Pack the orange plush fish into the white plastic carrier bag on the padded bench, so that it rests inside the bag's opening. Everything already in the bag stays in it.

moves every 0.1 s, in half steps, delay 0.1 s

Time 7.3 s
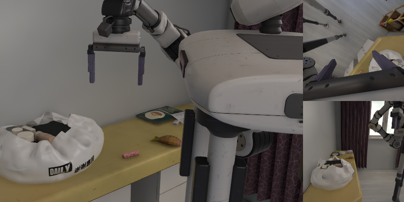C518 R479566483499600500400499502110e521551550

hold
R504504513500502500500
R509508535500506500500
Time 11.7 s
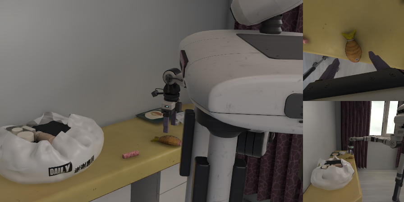C518 R525657638500600500537500593090e598599585

R496518501
R491538502
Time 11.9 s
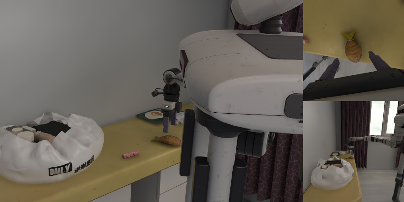C518 R525657638500600500537500593090e598599585

R491550502
R493548503498502500500
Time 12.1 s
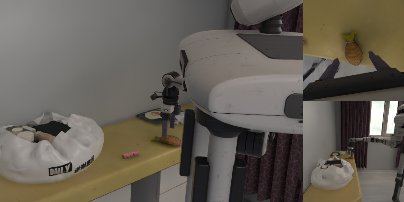C518 R524662638500600500537500593090e598601585

R496542501
R498534500500500500460
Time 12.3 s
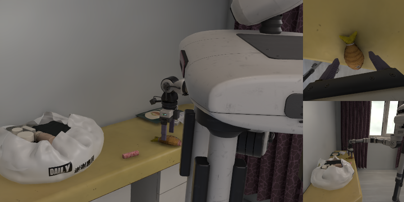C518 R523667638500600499538501593090e596604586

R500526500502500500460
R500518500500500500460
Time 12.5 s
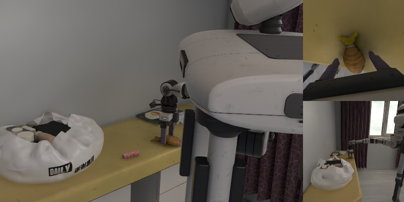C518 R523670638500600500537500593090e596606586

hold
R500502500
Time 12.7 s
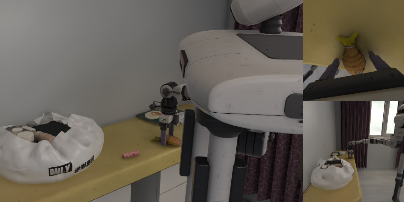C518 R523672638500600499537500593083e596607586

R500500500502500500460
hold
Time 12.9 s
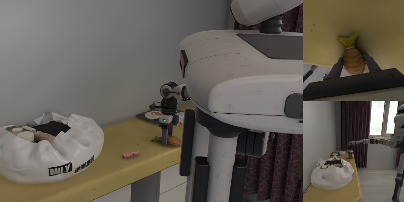C518 R523672638500600500537500593054e596607586

R500500500500500500500
hold
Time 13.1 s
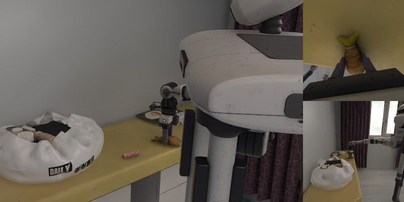C518 R523672638500600500537500593040e596607586

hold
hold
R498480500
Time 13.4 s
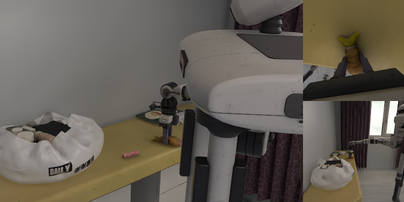C518 R523672638500600500537500593038e596607586

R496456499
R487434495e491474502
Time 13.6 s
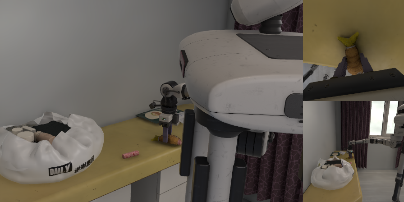C518 R523669638500600500537500593041e596606586

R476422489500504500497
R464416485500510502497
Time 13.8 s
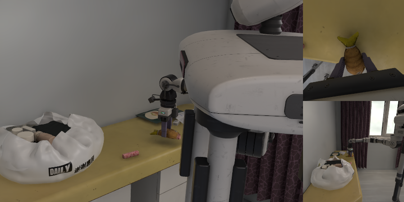C518 R521662637500600500538500593053e596603586

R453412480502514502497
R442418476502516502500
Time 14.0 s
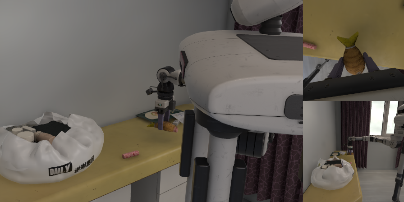C518 R517652636499600500542500591058e594599586

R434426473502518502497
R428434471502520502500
